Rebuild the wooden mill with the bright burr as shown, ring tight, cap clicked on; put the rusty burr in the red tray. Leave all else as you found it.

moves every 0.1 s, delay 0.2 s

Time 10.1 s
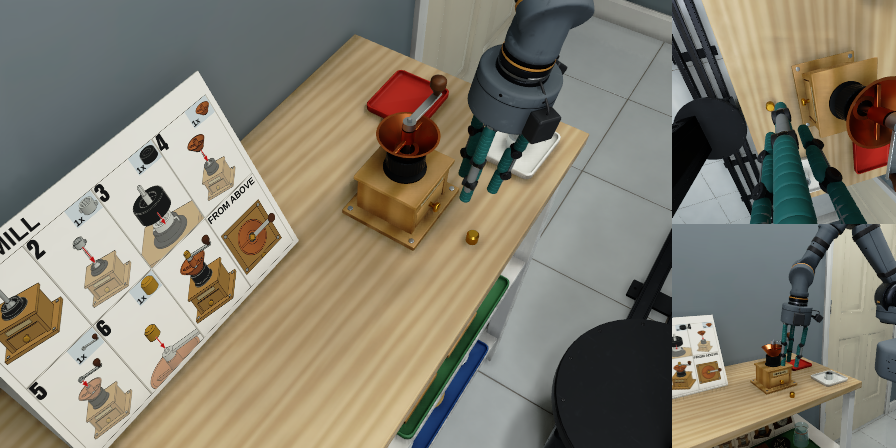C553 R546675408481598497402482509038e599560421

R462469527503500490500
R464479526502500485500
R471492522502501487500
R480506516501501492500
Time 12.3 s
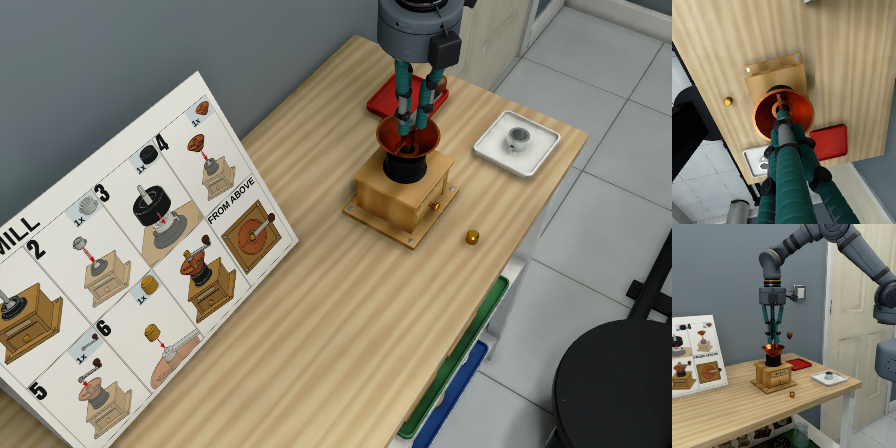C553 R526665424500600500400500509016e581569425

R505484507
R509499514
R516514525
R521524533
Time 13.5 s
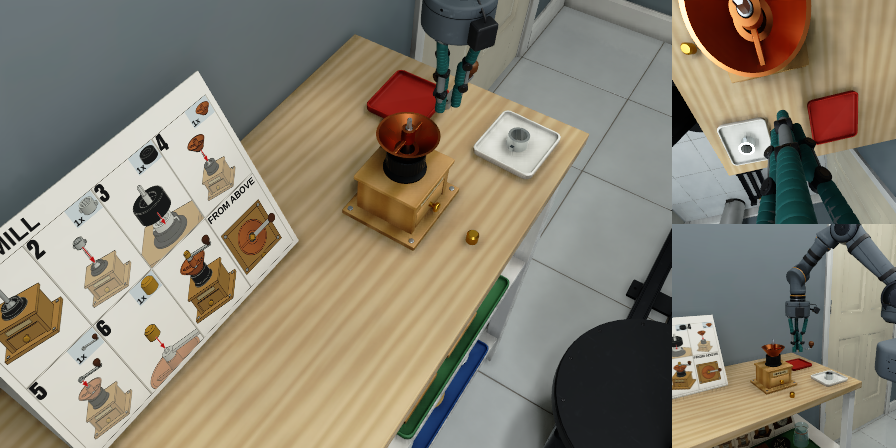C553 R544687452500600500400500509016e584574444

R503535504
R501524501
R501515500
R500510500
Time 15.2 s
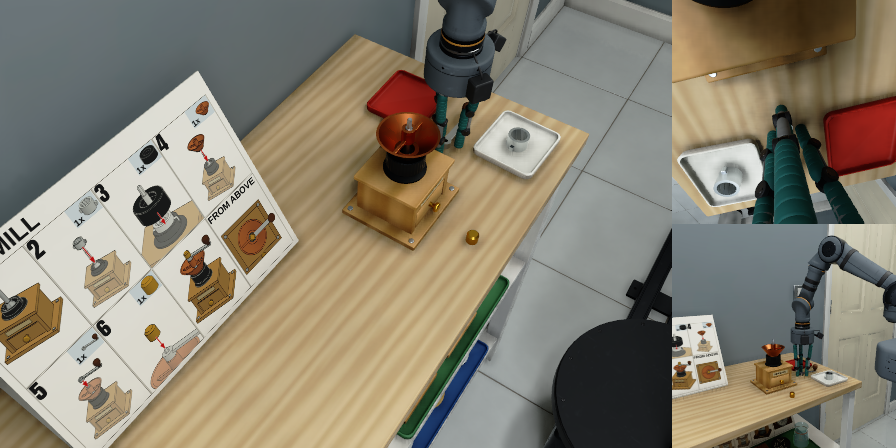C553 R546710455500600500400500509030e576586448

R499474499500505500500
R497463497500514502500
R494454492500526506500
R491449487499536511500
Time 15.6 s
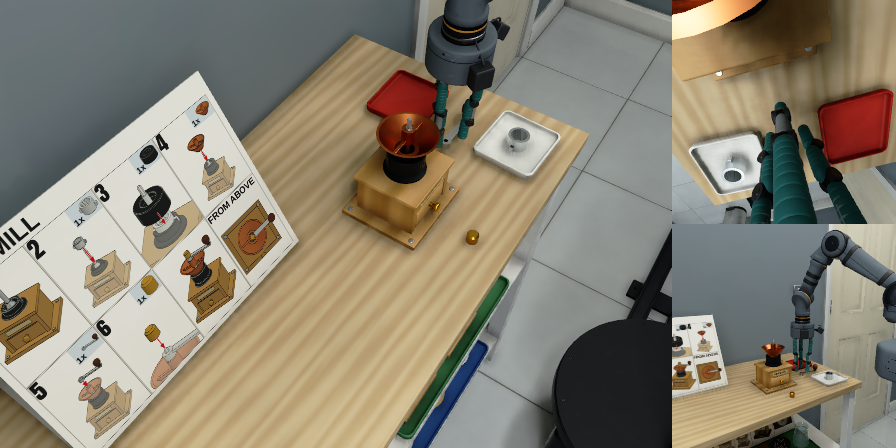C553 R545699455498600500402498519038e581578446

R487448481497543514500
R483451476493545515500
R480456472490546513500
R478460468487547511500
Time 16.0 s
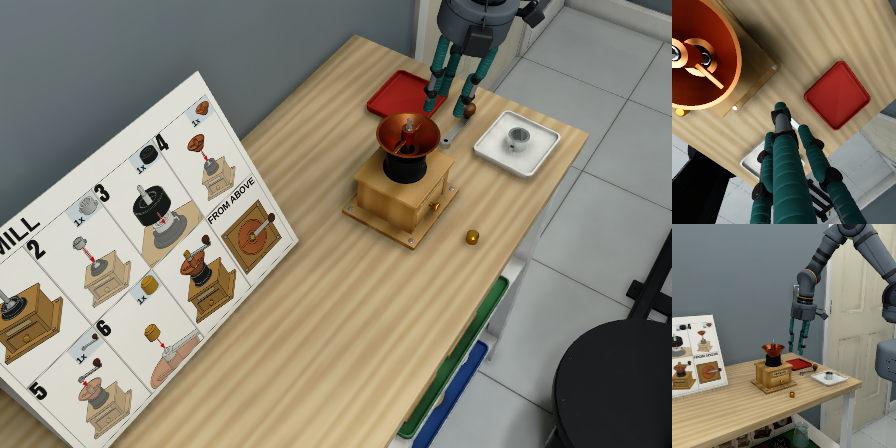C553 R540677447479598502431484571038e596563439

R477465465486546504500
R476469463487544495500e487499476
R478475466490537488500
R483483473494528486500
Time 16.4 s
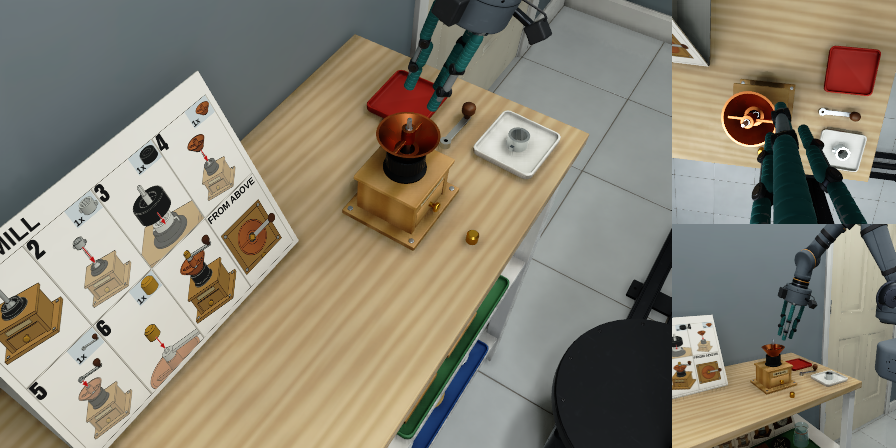C553 R531661433474596500493498600038e599558428

R490495482497521487500
R495509490498516489500
R498521496499514491500
R500528499500514493500
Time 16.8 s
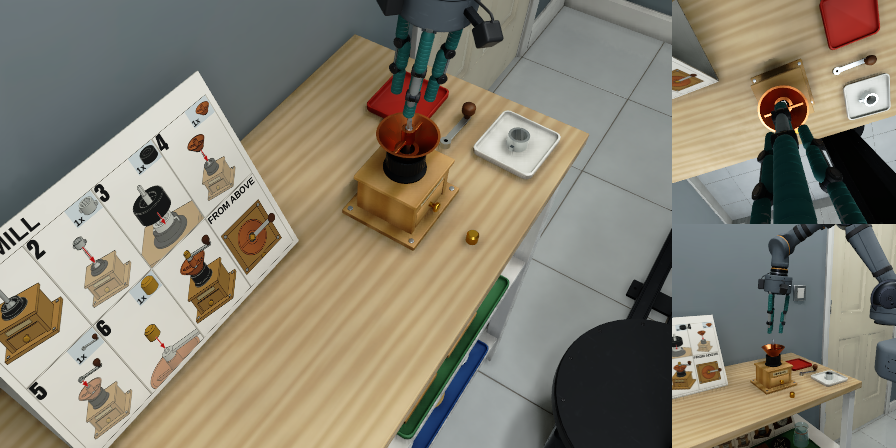C553 R526658424493600500528503596038e586563422

R500527499500511496500
R500521500
R501514501500501500500
R501509501
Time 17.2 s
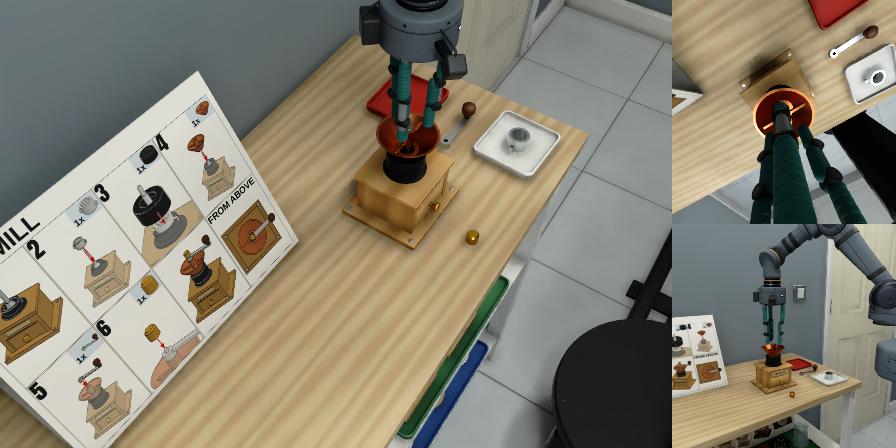C553 R525669424500600500542500591038e578569421

R500506500500500500472
hold
hold
hold
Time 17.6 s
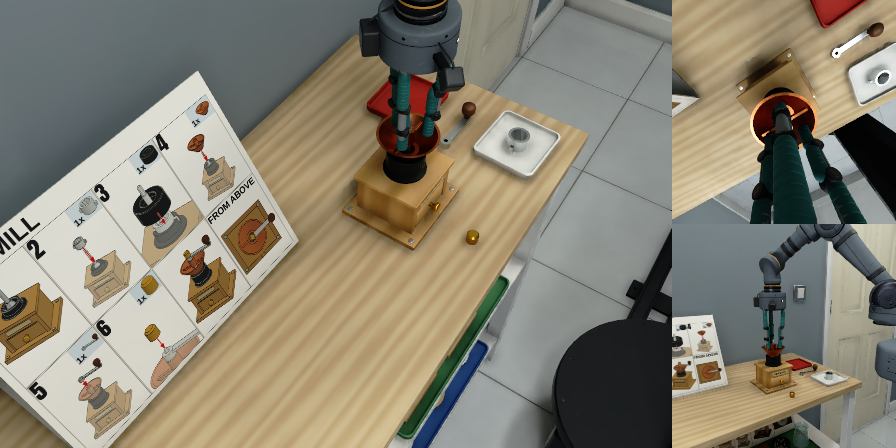C553 R526672424500600500542500591033e577570422

hold
hold
hold
hold
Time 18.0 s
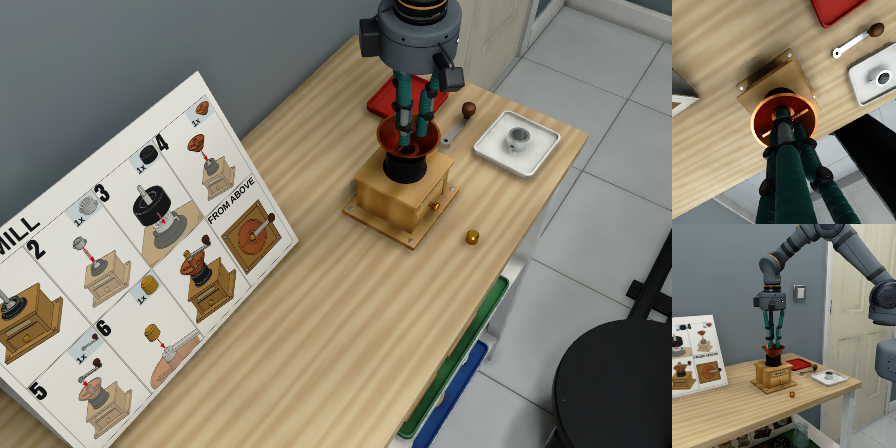C553 R526672424500600500542500591019e577570422

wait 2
R500492500
R500481500
R500467500
R500458500
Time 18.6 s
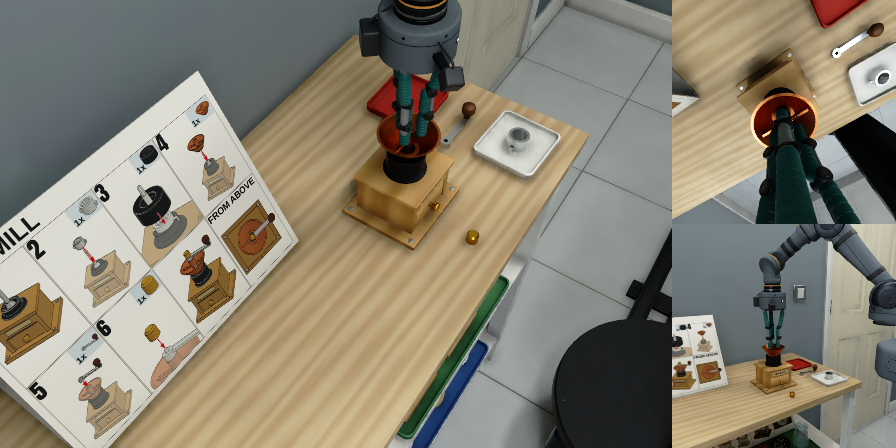C553 R526669424500600499542500591019e578568422

R499459499
R498467496
R493485489
R487503481
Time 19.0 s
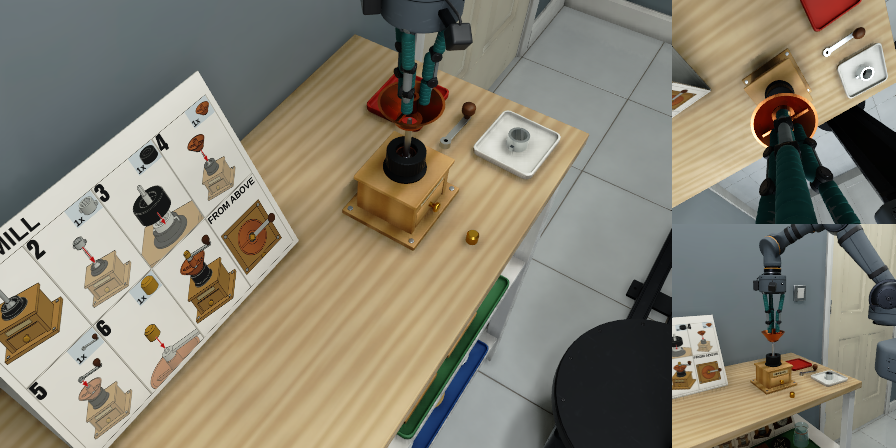C553 R525653424500600499542501591019e583565421

R480519470501500500500
R474528462
R473536459
R474542461
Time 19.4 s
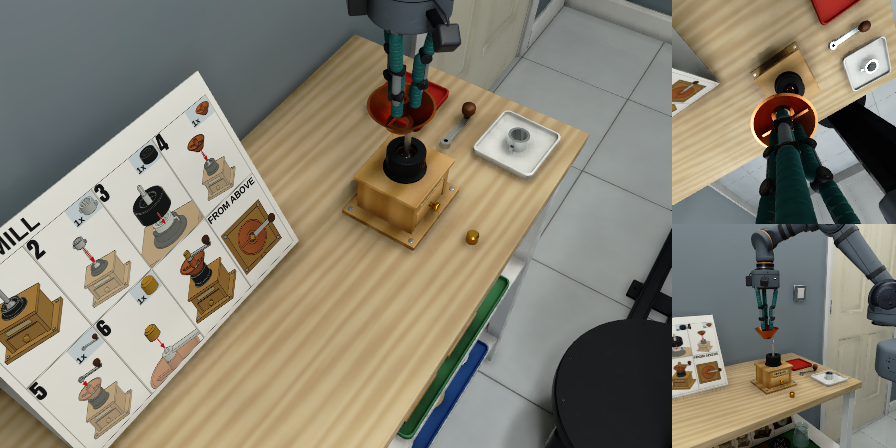C553 R519656414501600500542500591019e574571413

R478549467
R482554472
R487556480
R491553487
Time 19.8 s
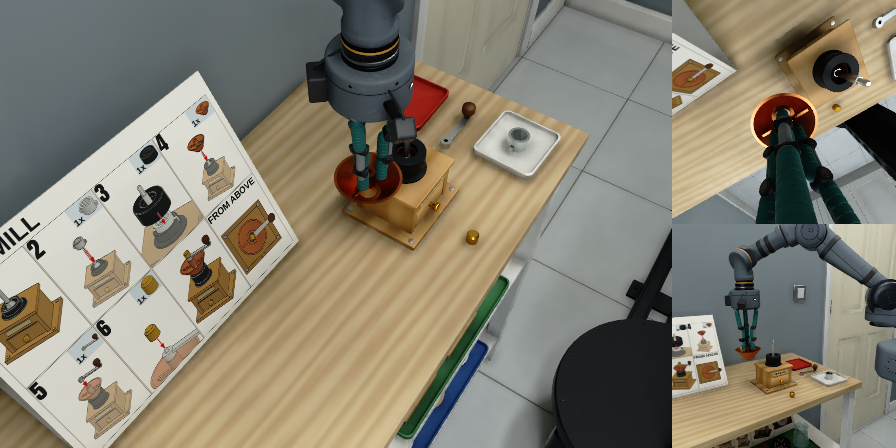C553 R509675399501600501542499591019e562584404

R495542493
R497528497
R500517499
R500511500
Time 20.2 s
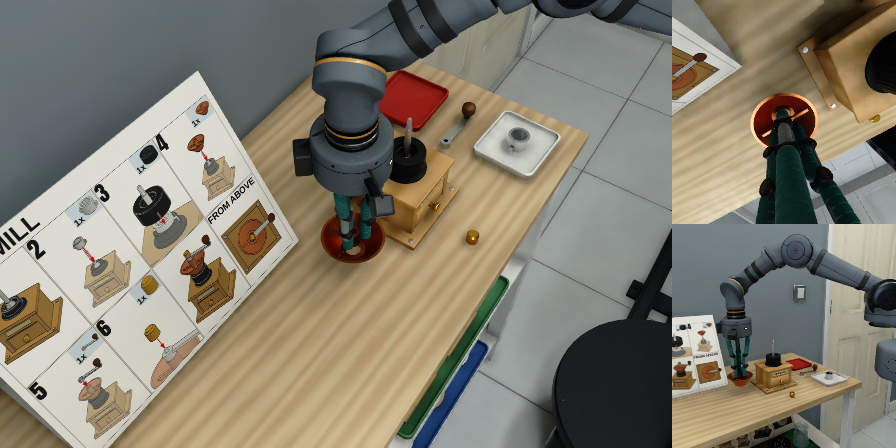C553 R505695394501600500542499591019e556594401

R500508500
R500507500
hold
hold
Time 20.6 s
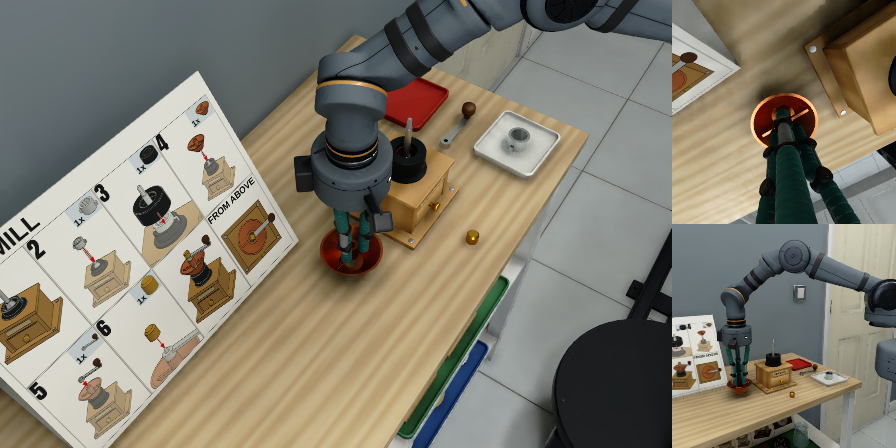C553 R505700393500600500542500591019e555597401

R500501500500500500514
hold
hold
hold
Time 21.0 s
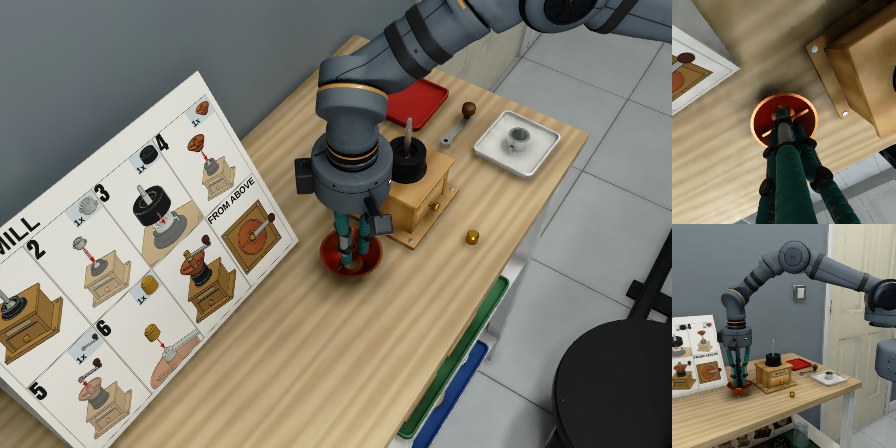C553 R505701393500600500542500591023e555597401

R500498500500500500540
R500491500500500500540
R500481500500502500540
R500469500499513504535
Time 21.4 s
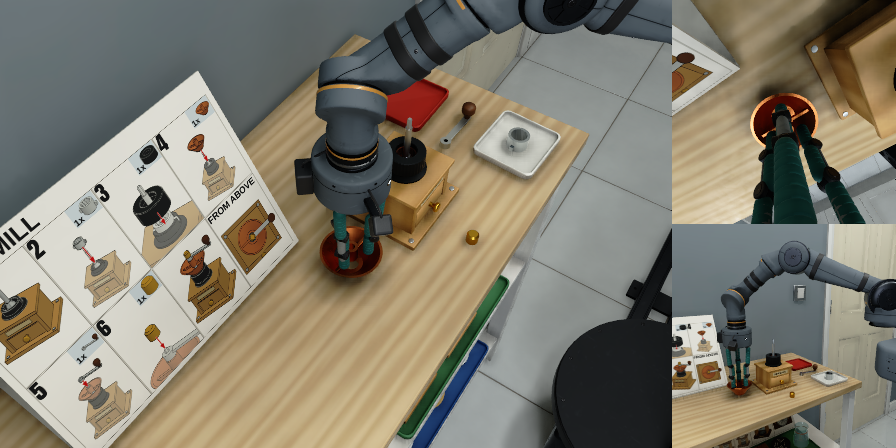C553 R505700393500600500542500591040e555596401

R500461501498525509500
R501458504495535515500
R502458508492541519500
R506462513489544518500
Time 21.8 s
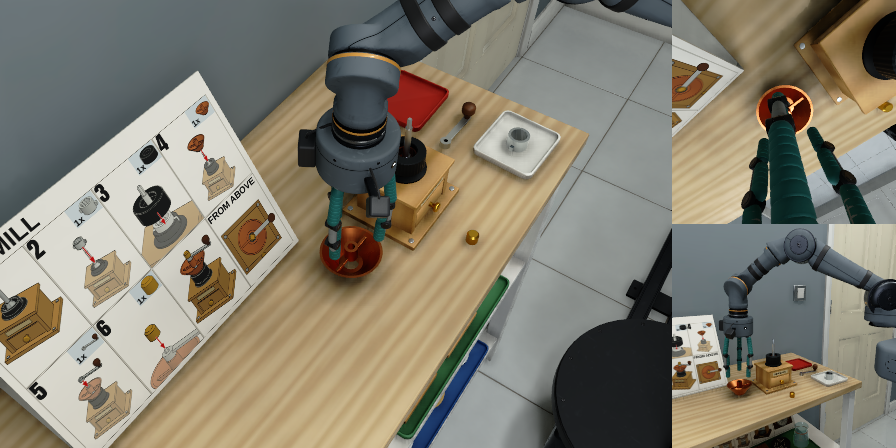C553 R505687394490599499564507577074e565580403

R511467517487546513500
R515474523487546504500
R518480526487546495500
R520486528489546487500
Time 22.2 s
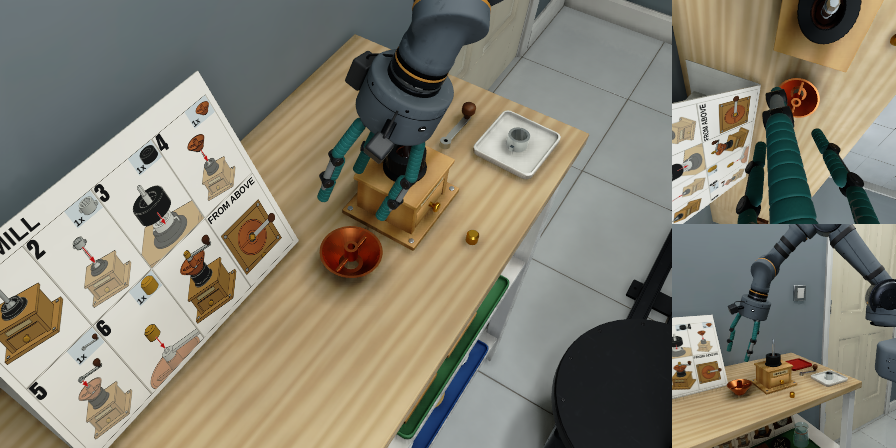C553 R508671400465594498592535519079e581565408

R521491530491546481500
R523497531493546480500
R523504531495546481500
R520517527497544487500
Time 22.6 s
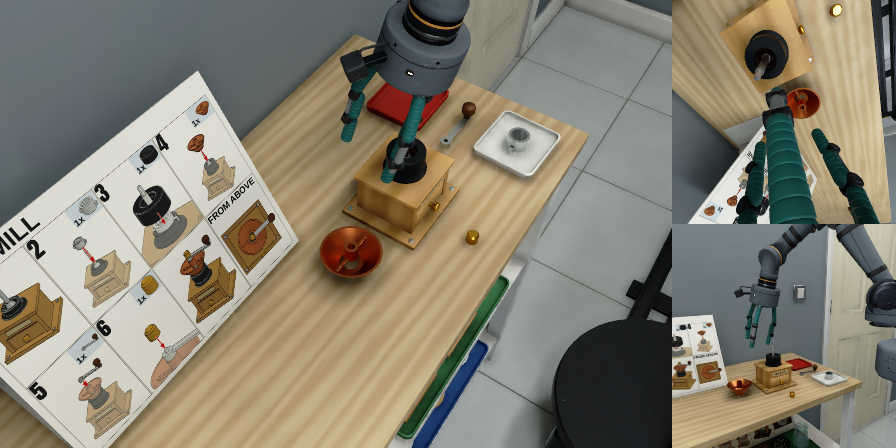C553 R517665412484599501586515450079e580565412

R516528522499541493500
R511533513500533497500
R505531505500524499500
R501524501501513500500
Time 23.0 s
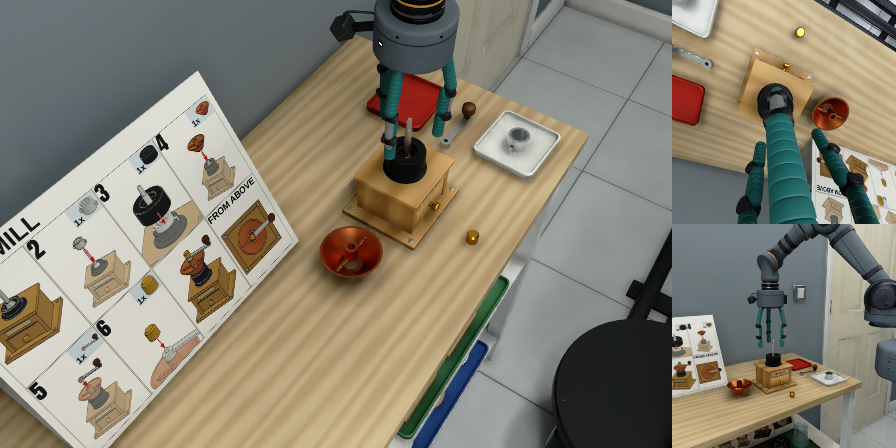C553 R525673423500600500540500408079e574570417

R500516500
R500511500
R500508500500499501470
R500505500
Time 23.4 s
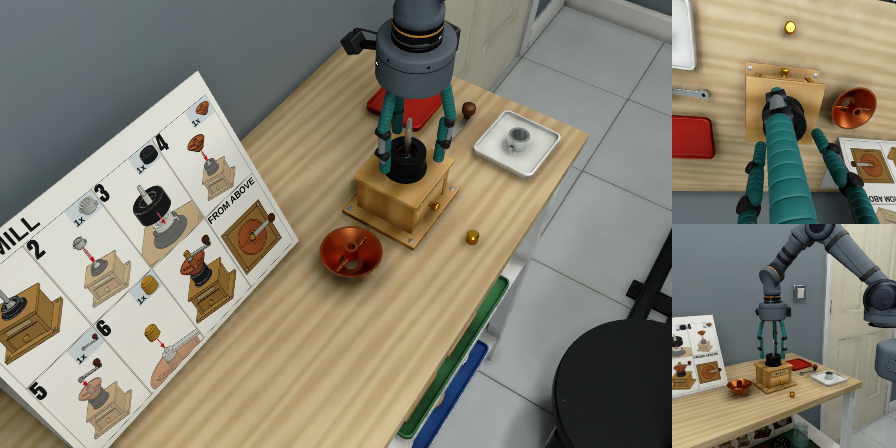C553 R526683424500600500524500403079e571573417

R500501500500500500500
hold
R500500500
hold
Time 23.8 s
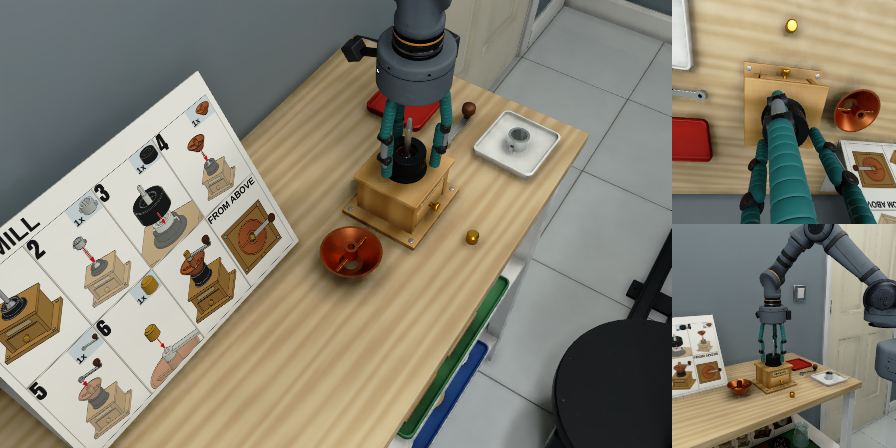C553 R526684424500600500525500403061e570573417

hold
hold
hold
hold
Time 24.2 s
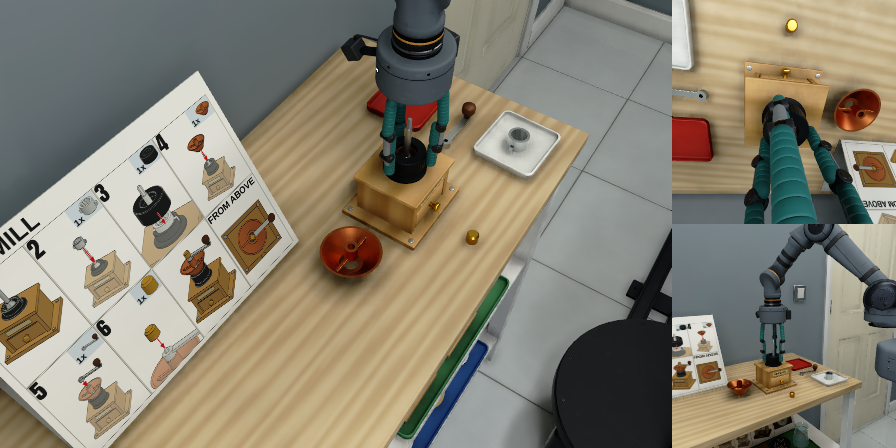C553 R526684424500600500525500403057e570573417

R500500499500488500500
R500500499500475500500
R500500500500460500500
R500500500499449500500
R500500500499445500500
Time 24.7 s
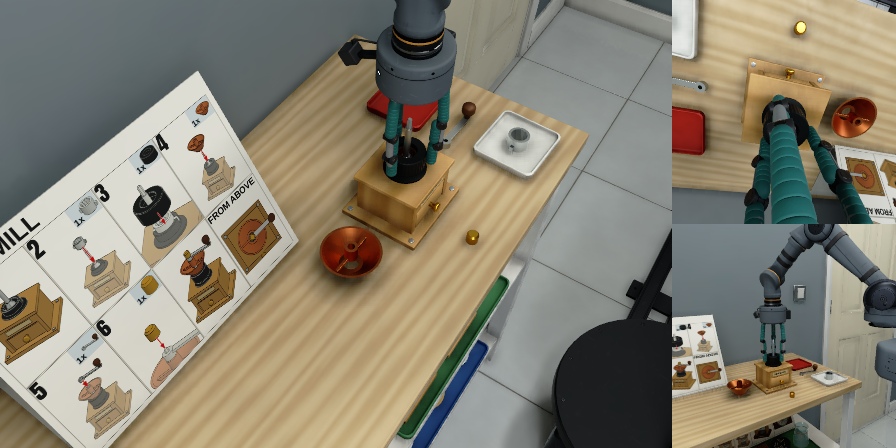C553 R526684424500600500547500412057e571573417

R500500499499445499500
R500500499499445499500
R500499499499445499500
R501499500499445499500
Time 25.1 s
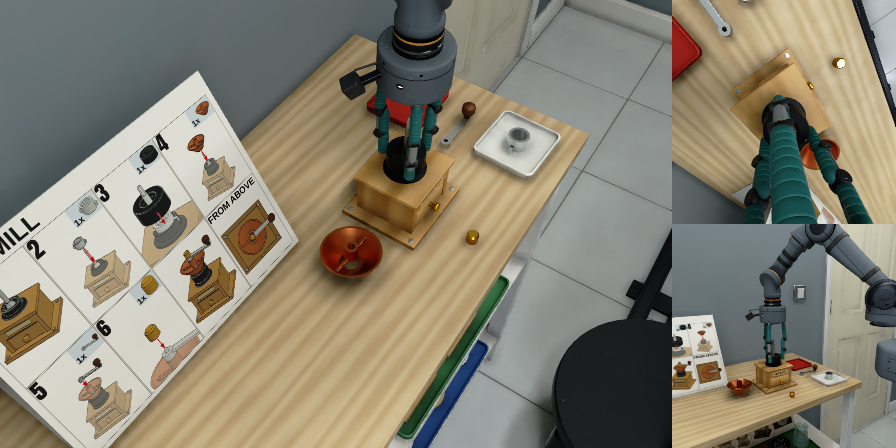C553 R526684424500600501597501474057e571573419

R501499500499445499500
R501499500499445499500
R501499500499445499500
R500499500499445499500
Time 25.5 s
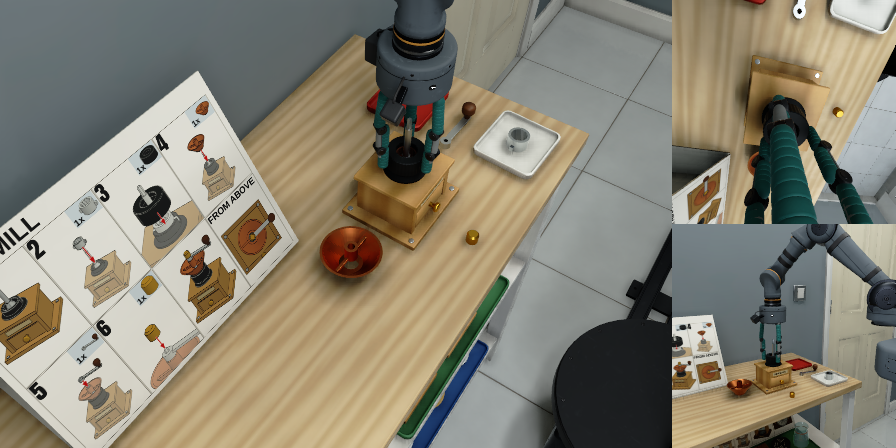C553 R525684424499600501584500554057e572573421

R501499500499445499500
R501499500499445499500
R500498500500445499500
R500498500500445499500
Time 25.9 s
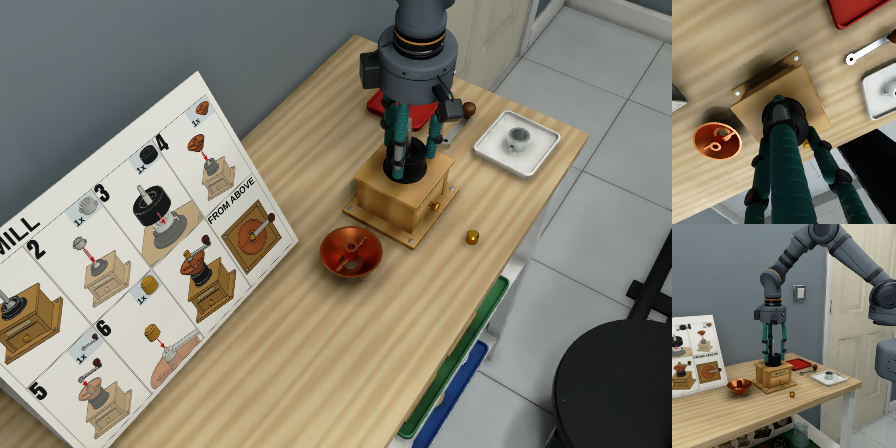C553 R525684424499600500518500598057e573574422

R500498500500445499500
R500498500500446499500
R500498500500445499500
R500498500500444499500
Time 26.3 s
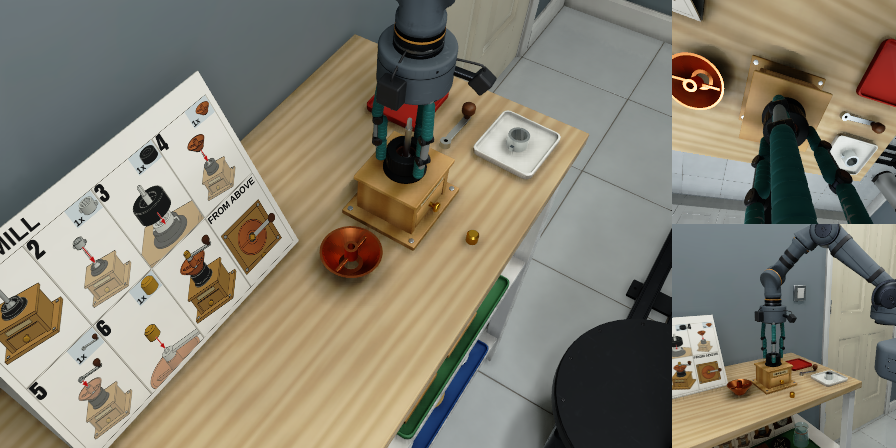C553 R526684424499600500440499580057e573575423

R500498500500445499500
R500498500500445499500
R500498500500445499500
R500498500500445500500
